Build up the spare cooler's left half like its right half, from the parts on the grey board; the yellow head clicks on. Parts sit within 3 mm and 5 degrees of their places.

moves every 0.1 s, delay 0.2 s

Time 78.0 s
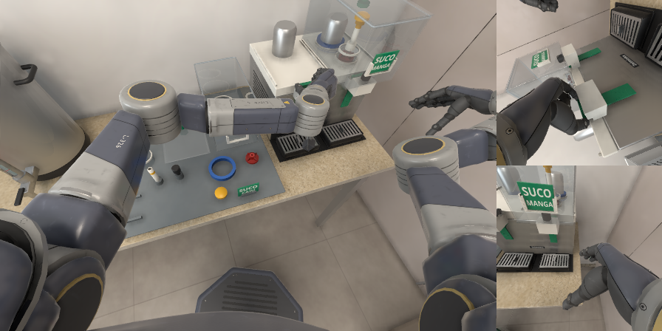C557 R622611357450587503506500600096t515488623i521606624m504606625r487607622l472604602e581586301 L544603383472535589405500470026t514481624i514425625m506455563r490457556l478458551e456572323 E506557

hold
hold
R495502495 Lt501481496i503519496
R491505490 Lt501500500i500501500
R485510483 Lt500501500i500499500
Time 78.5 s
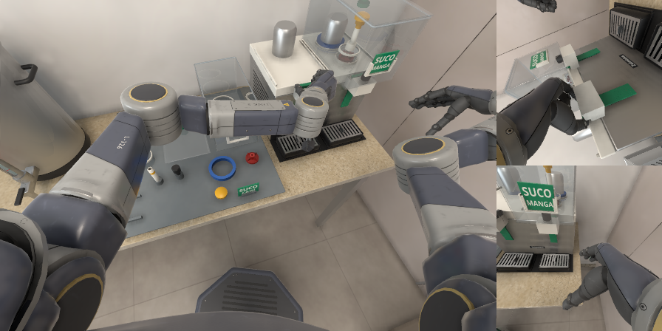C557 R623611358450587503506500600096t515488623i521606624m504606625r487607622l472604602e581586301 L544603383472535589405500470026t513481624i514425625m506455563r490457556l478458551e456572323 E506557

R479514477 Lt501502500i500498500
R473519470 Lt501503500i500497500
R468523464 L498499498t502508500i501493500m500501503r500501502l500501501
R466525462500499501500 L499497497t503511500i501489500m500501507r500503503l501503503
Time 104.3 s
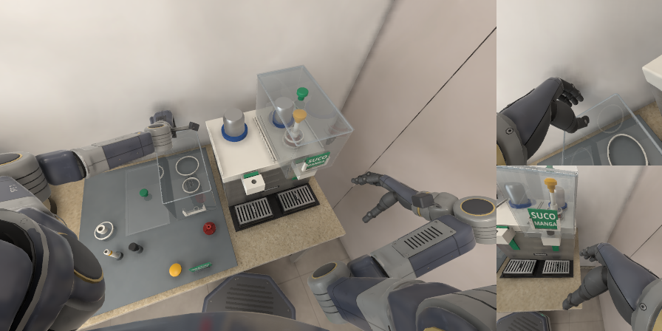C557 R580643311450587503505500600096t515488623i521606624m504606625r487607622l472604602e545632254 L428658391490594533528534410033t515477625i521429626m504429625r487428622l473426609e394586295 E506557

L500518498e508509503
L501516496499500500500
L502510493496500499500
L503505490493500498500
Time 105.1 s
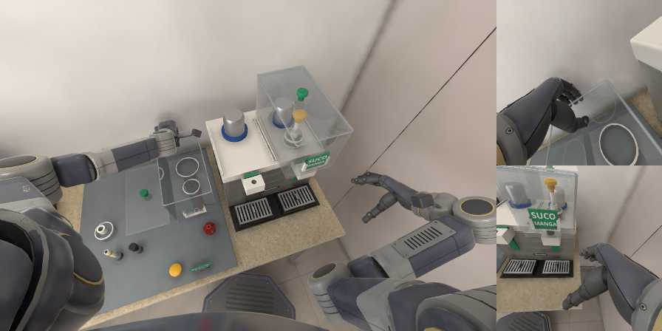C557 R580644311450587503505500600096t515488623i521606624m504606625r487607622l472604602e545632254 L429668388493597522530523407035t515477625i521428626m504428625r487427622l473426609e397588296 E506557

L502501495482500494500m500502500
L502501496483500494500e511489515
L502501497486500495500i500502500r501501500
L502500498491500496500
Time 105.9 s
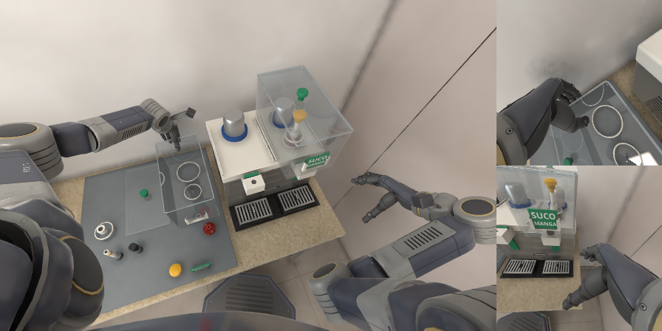C557 R580643311450587503505500600096t515488623i521606624m504606625r487607622l472604602e545632253 L431669383506598481529480407034t515478625i521429626m504429625r488429622l473426609e401578305 E506557

hold
hold
L500501501
L499504504499499500500i500500501m500499500
L498508506i500499501
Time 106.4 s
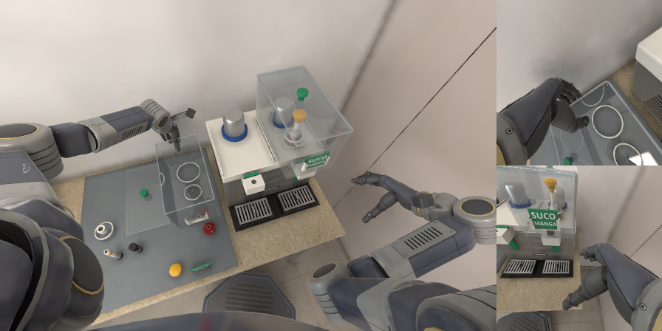C557 R580643311450587503505500600096t515488623i521606624m504606625r487607622l472604602e545632254 L431669383506598481529480407033t515478625i521430625m504429625r488428621l473426609e401578305 E506557

L498513507
L498516504
L500516501
L500512499
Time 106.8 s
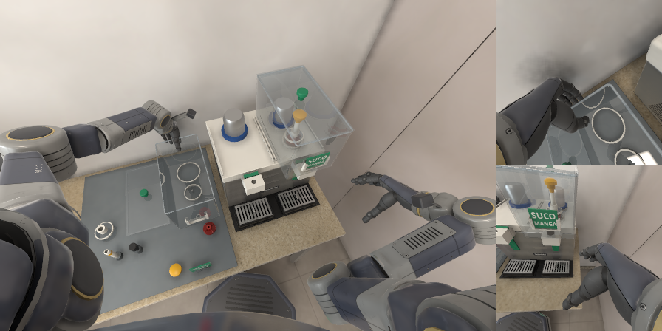C557 R580643311450587503505500600096t515488623i521606624m504606625r487607622l472604602e545632254 L430674386507598479530478407034t515478625i521429626m504428625r488428621l473426609e405582307 E506557

L500507499
L500503499
hold
L500499499
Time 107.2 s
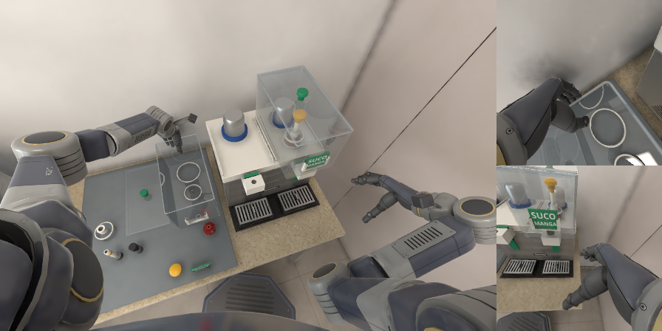C557 R580643311450587503505500600096t515488623i521606624m504606625r487607622l472604602e545632254 L430679386507598480530479407034t515478625i521429626m504428625r488428621l473426609e408586307 E506557

Lt500495500i500505500m500505500r500503500l500504500
Lt500494500i500506500r500504500
Lt500494500i500506500m500505500r500504500l500504500
Lt500495500i500507500m500505500r500504500l500505500
Lt500495500i500506500m500505500r500504500l500505500
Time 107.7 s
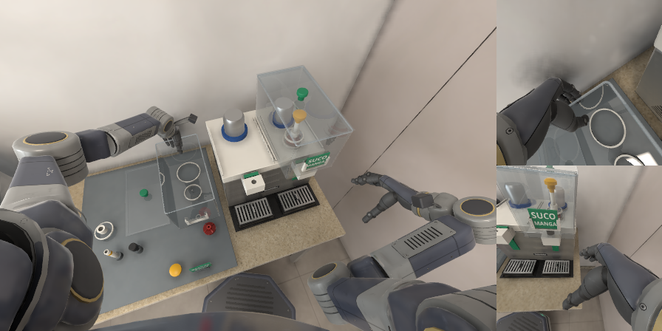C557 R580643311450587503505500600096t515488623i521606624m504606625r487607622l472604602e545632254 L430679386507598480530479407026t515474625i521433626m504432625r488430621l473429609e408586307 E506557

Lt500495500i500507500m500505500r500504500l500505500
Lt500495500i500507500m500506500r500504500l500506500
Lt500495500i500507500m500506500r500504500l500506500
Lt500495500i500507500m500506500r500504500l500506500
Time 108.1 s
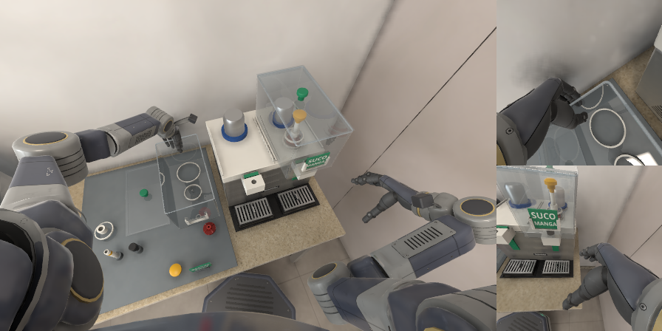C557 R580643311450587503505500600096t515488623i521606624m504606625r487607622l472604602e545632254 L430679386507598480530479407013t515468625i521440626m504438626r488435621l473435609e408586307 E506557

Lt500495500i500502499m500506500r500504500l500506500
Lt500495500m500506500r500504500l500506500
Lt501491496i499508497m500503498r500507500l500508500
Lt503471485i498519492m501507495r500512500l500507500
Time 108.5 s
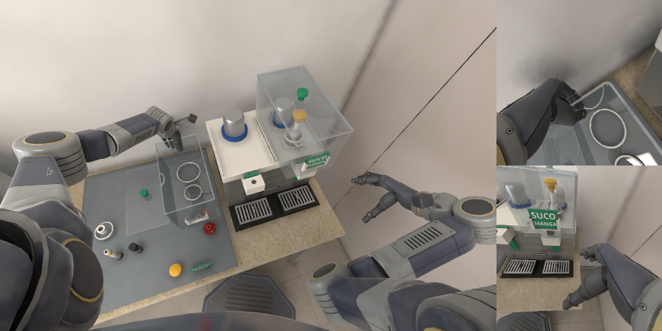C557 R580643311450587503505500600096t515488623i521606624m504606625r487607622l472604602e545632253 L430679386507598480530479407002t515462625i521446626m504445626r488440621l473442610e408586307 E506557

Lt507456471i497528486m501512492
Lt508452466i496531483m501514492r501509497
Li494529484m501512493r501509495l501503499
L501499499499500500500
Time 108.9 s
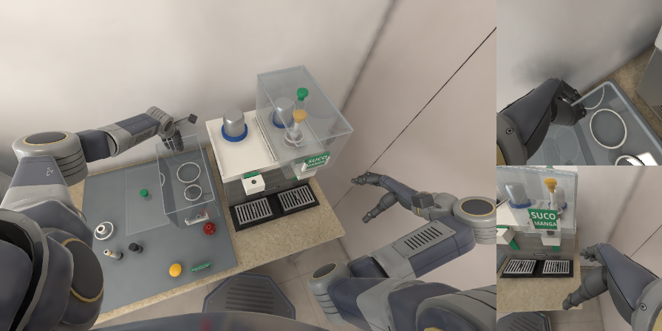C557 R580643311450587503505500600096t515488623i521606624m504606625r487607622l472604602e545632254 L430679386506598480530479407000t516461624i524449625m504448624r487448623l472450610e408586307 E506557

L501498499499501500500i497529483
L501498499498503499500m497511494
L500497499496504499500
L500494499495505499500
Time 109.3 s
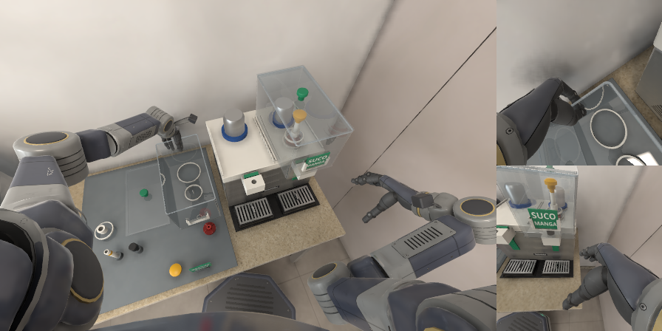C557 R580643311450587503505500600096t515488623i521606624m504606625r487607622l472604602e545632254 L430679386506598480529479407000t516461624i521449626m509448624r486450622l472452609e408586307 E506557

L500491499495505499500e505496506
L500486499496504499500e502492505
L500482499496503499500i497532481
L500480497496502499500
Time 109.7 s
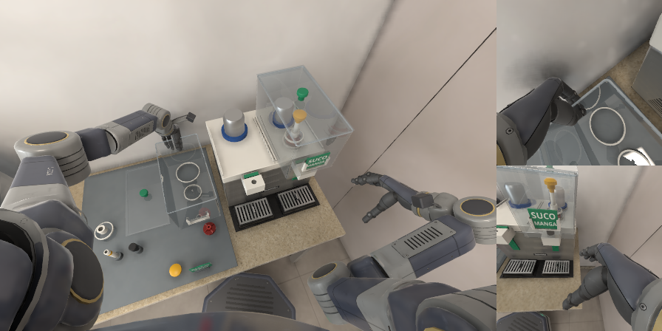C557 R580643311450587503505500600096t515488623i521606624m504606625r487607622l472604602e545632253 L429678386506596474522474406000t516460624i521447626m504448624r486451621l473453609e409585307 E506557

L499477498
L499481498
L500488498498500499500
L500494498m500510495r502507497
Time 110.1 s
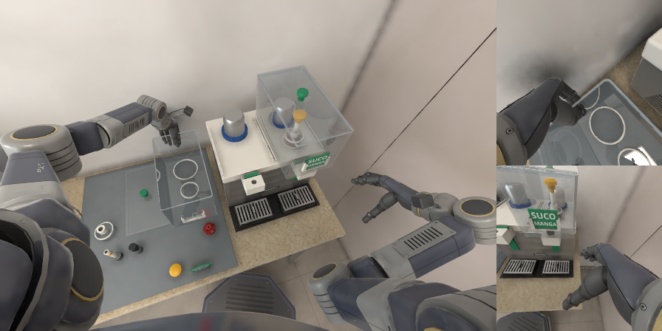C557 R580644310450587503505500600096t515488623i521606624m504606625r487607622l472604602e545632253 L429671386506596473519472406000t516460624i521447626m504448624r487451621l473453609e406581307 E506557

L500496498
L501497498496500499500
hold
L501497497496500499500t507453467m502508496
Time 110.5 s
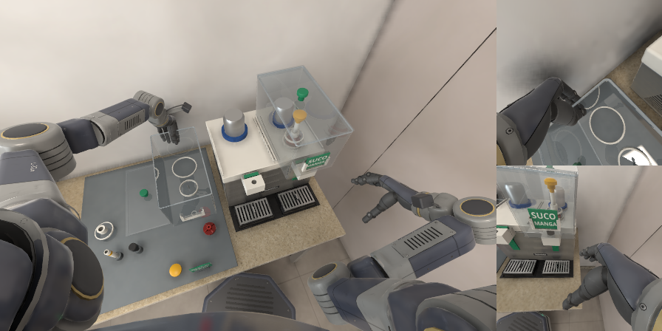C557 R580644311450587503505500600096t515488623i521606624m504606625r487607622l472604602e545632253 L429668386506596473518472406000t516460624i521447626m503449624r487451621l473453609e405580307 E506557

hold
hold
L500497498497500499500
hold
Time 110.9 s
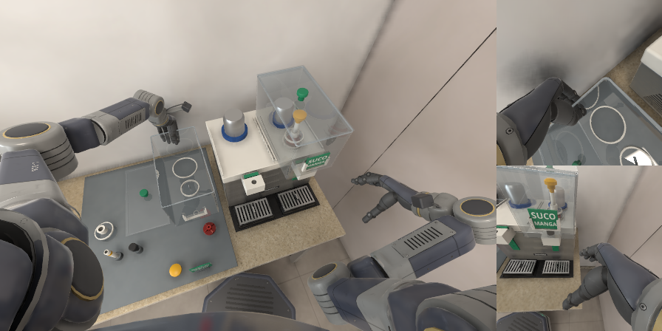C557 R580644311450587503505500600096t515488623i521606624m504606625r487607622l472604602e545632253 L429668386506596471518470406000t516460624i521447626m503449624r487452621l473453609e405580307 E506557

L501496498t506453467i497533481r502507496
L502492498
L502484496
L501476494e493485498
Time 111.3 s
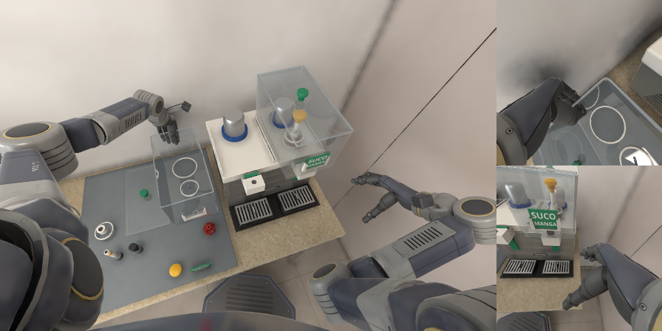C557 R580644311450587503505500600096t515488623i521606624m504606625r487607622l472604602e545632253 L429668386506595471518470406000t516460624i521447626m503449624r487452621l473453609e405580307 E506557

L502466493e490479496
L504457492497500498500e488476495
Re500500501 L505449491e488473495
L505444491e491471495
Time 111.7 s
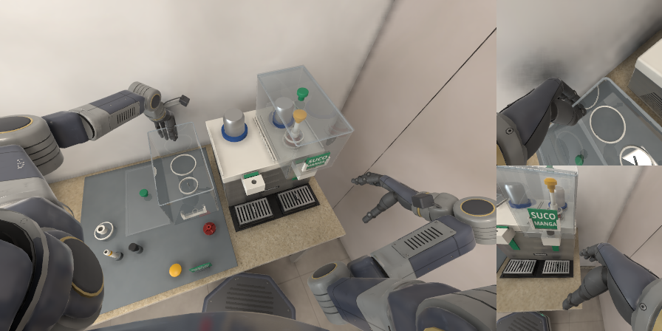C557 R580643310450587503505500600096t515488623i521606624m504606625r487607622l472604602e545632253 L429659384506596471518471406000t516460624i521447626m503449624r487452621l473453609e401574306 E506557

L507442494e494470495
L508443495497501498500e498472498
L510442499e502472500
L513443502e507474503
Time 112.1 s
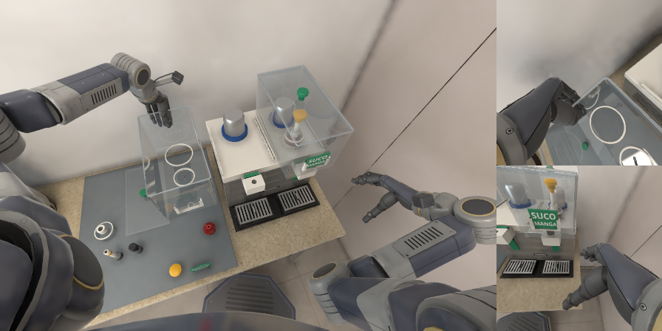C557 R580643311450587503505500600096t515488623i521606624m504606625r487607622l472604602e545632254 L432636382507596471518471406000t516460624i521447626m503449624r487452621l473453609e396561303 E506557

L518446504t505454467i497534480e512477507
L523449507498500499500e517478511
L529455510498501499500e522483514
L536462512e529486518
